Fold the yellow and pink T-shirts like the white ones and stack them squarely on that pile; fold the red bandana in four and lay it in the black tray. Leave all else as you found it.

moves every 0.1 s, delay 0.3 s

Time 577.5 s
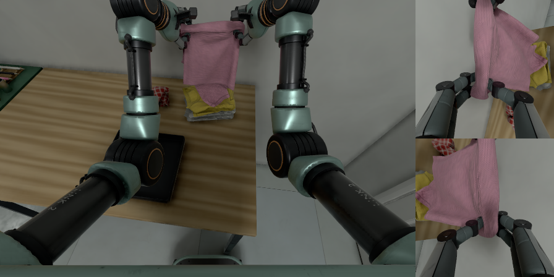C554 R519576404462559571491421561000t500493642i512510646m488509646e544592301 L481576399533560573508575434004t500508642i512487646m488487646e459594297 E500554

R499507508 L498506508501498501500
R499506508 L499506508502498501500
R499505508501501500500 L499506508502498501500
R499505509 L499506508501498501500
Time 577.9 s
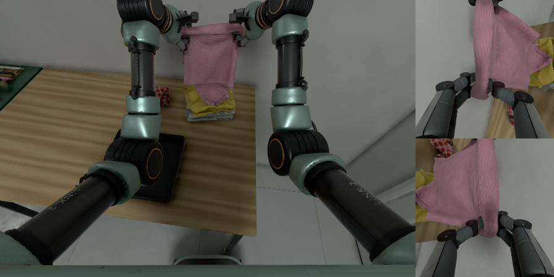C554 R518580409462559571491421561000t500493642i512510646m488509646e545591302 L480580404529560574509576435004t500508642i512487646m488487646e459594297 E500554

R498505509 L498505508501499501500
R498505509 L498505509501499502500
R499506509 L499505509502498502500
R499505509 L499505509
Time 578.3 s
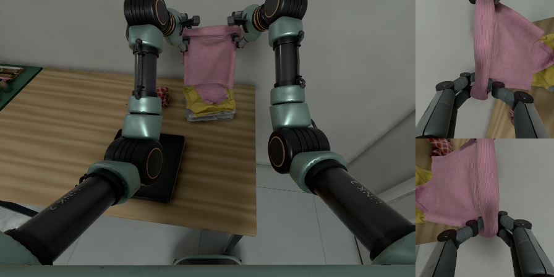C554 R518582412462559571491421561000t500493642i512510646m488509646e545590303 L480583407527559576509577437004t500508642i512487646m488487646e459593297 E500554

R499504508 L499506508501499501500
R499502504 L499502505501499501500
hold
L500498498
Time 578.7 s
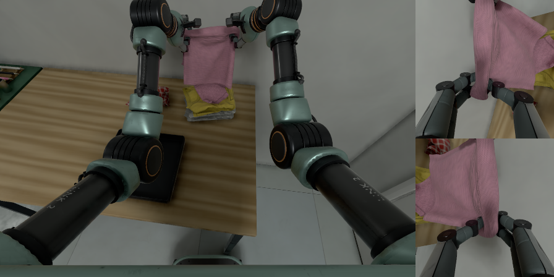C555 R517586417463559572491421561000t500493642i512510646m488509646e545587304 L480586412524558578508578438004t500508642i512487646m488487646e459592298 E500554

hold
hold
R500499499
hold
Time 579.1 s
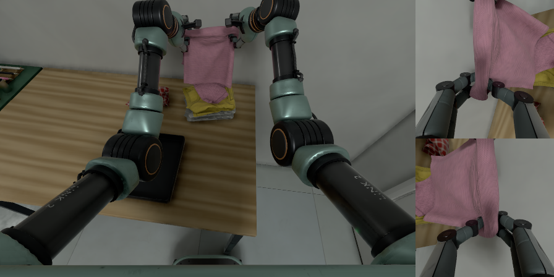C555 R517586419463559572491421561000t500493642i512510646m488509646e545586304 L479586414522558578508579439003t500508642i512487646m488487646e459591299 E500554

hold
hold
hold
hold
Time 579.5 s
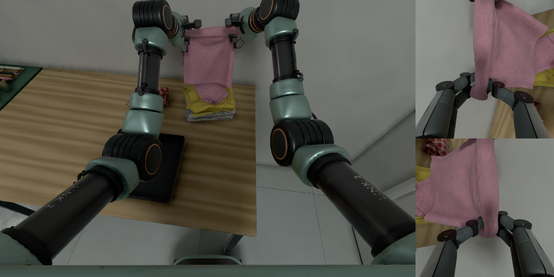C555 R517586419463559572491421561000t500493642i512510646m488509646e545586305 L479587414523558578508579439003t500508642i512487646m488487646e459592299 E500554

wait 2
R499500502 L499500503
R499502506 L499502507
R499503509501500500500 L498503508
R499504508 L498503508501501500500
R499503507501500501500 L498503507
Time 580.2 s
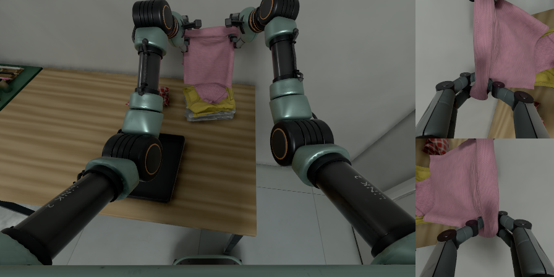C554 R517586419463559572491421561000t500493642i512510646m488509646e545585305 L479587414523558578508579439003t500508642i512487646m488487646e458591299 E500554

R499503507 L499503507
R499504507502500500500 L499504507
R499504507 L499504508501500500500
R498505507 L498505507
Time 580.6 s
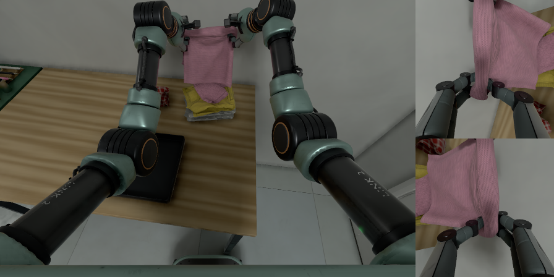C555 R516588423462558572492420560000t500493642i512510646m488509646e546582306 L479589418523558578508579439003t500508642i512487646m488487646e456589300 E500554

R498504507501500500500 L498505507
R499505506 L499505506
R500506505501500500500 L499505506501500500500
R500506503501500501500 L499506505
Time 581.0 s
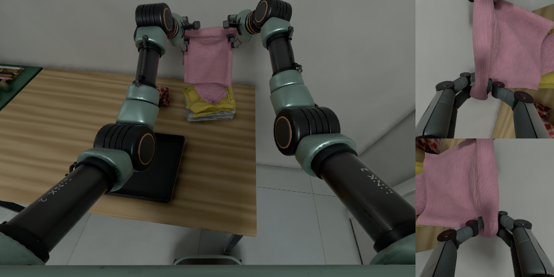C555 R516591427462557573492419559000t500493642i512510646m488509646e546579308 L478591422523557579507580440003t500508642i512487646m488487646e455587302 E500554

R499506502502501501500 L499507503
R499508502 L499507502
R499509501 L499508501
R500508501501500500500 L499509501
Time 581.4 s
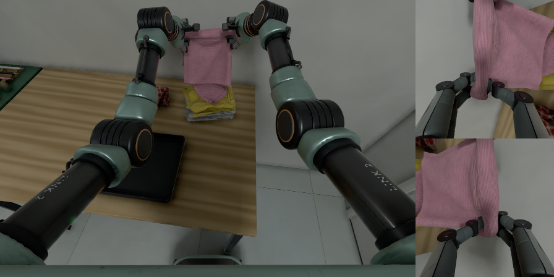C555 R515594430462556574492419558000t500493642i512510646m488509646e547576309 L478594425523557579507580441003t500508642i512487646m488487646e454585303 E500554

R500509500 L500510501
R500508499501501500500 L500509501501500500500
R500506499 L499508501
R499506499501501499500 L499508502501499500500
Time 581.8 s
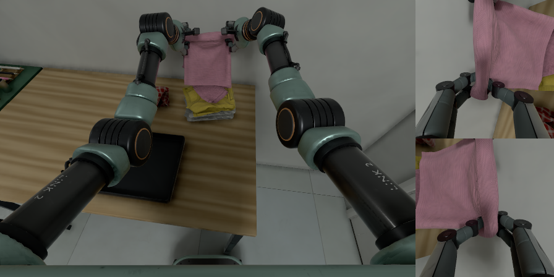C555 R515598432462554575493418556000t500494642i512510646m488509646e547575309 L478598427523557579507580441003t500508642i512487646m488487646e454585303 E500554

R499505500 L499507503
R499505499501501500500 L500508502
R501504499501501500500 L499507502
L499504501
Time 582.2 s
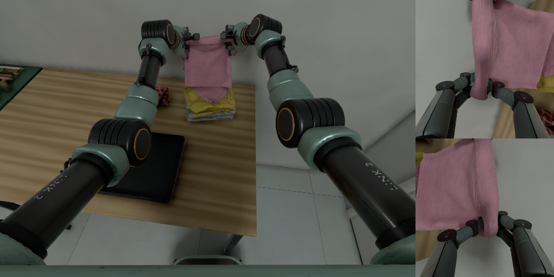C555 R515601433463554576493417556000t500494642i512510646m488509646e546575309 L477602428523556580508581441003t500508642i512487646m488487646e453585303 E500554

R500499497
hold
hold
hold
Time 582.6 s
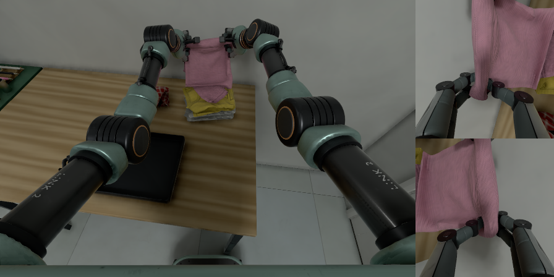C555 R515604434464553577494417555000t500494642i512510646m488509646e546574309 L477605430522556580508581442003t500508642i512487646m488487646e453583304 E500554

hold
R500498495
hold
hold
hold
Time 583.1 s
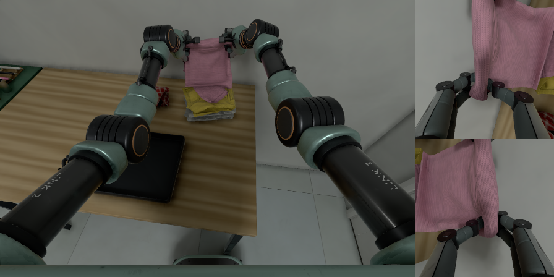C555 R515604434464553577494417555000t500494642i512510646m488509646e546574309 L477605430523556580508581442003t500508642i512487646m488487646e453583304 E500554

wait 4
R501501496 L500502497
R501504496 L500506496499500499500
R501506495 L500508495499501499500
R500505495499499500500 L500508495499501499500
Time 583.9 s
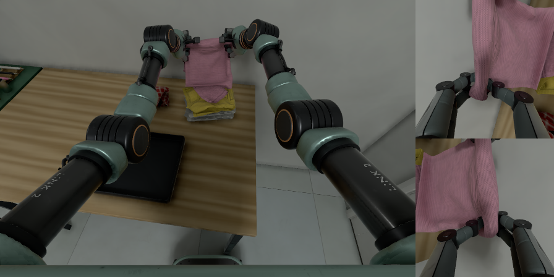C555 R515604433464553577494417555000t500494642i512510646m488509646e546576309 L477605430523556580508581442003t500508642i512487646m488487646e453583304 E500554

R500506494 L500508494
R501505494 L500507493499501499500
R501506491499499500500 L501506491
R501504489498499500500 L501505488499501499500
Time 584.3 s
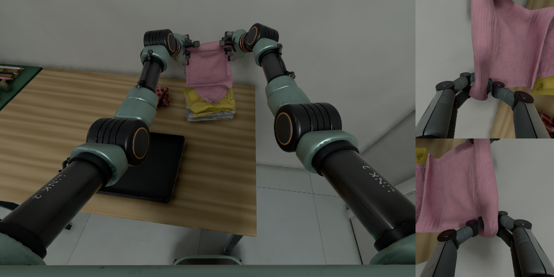C555 R515607432464554576493417556000t500494642i512510646m488509646e546577308 L477609429524556579508580440003t500508642i512487646m488487646e453585304 E500554

R501504487 L501506486499501499500
R501504486499499500500 L501505485499501499500
R501506485499499500500 L502506485499501499500
R502505486 L502506486499501499500
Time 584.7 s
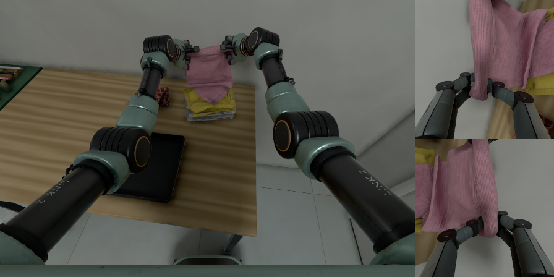C555 R515609430463555575493418557000t500494642i512510646m488509646e546581307 L478612425526557578508579439003t500508642i512487646m488487646e453589301 E500554

R502505487499500500500 L501506486499501499500
R501505487498500500500 L501506486499501499500
R501505486 L501506486499501499500
R502505486499499500500 L501506487499501499500
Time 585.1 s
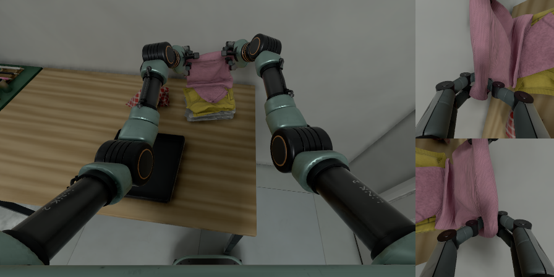C555 R516612424463556574492419558000t500494642i512510646m488509646e546590303 L478615420528558577508578438003t500508642i512487646m488487646e453595297 E500554

R502506486499499500500 L501506487499502499500
R502505487 L501506487
R501506487499500500500 L501507487499501500500
R501506487499500500500 L501506487499501499500
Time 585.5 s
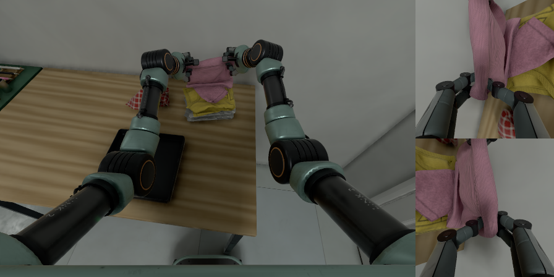C554 R517615419462558572492420560000t500494642i512510646m488509646e546596299 L479618415530559575508577437003t500508642i512487646m488487646e454601293 E500554

R501506488499500500500 L501506488499501499500
R501506488498500499500 L501507488499501499500
R501506489 L501507489499501499500
R502506489499500500500 L501507489499501499500
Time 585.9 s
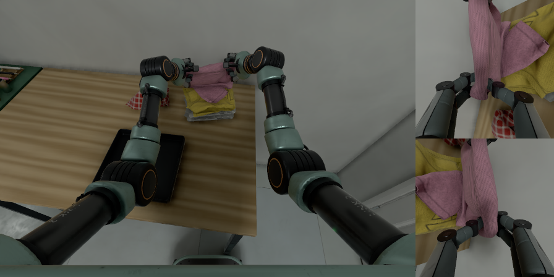C554 R517618414462559572492421561000t500494642i512510646m488509646e546601295 L480621410532559574508576436003t500508642i512487646m488487646e454605290 E500554

R502507489499500500500 L501507490
R502507489499500500500 L501508489499501500500
R501507490499500500500 L501507489499501499500
R501506491499500500500 L501506490499501499500
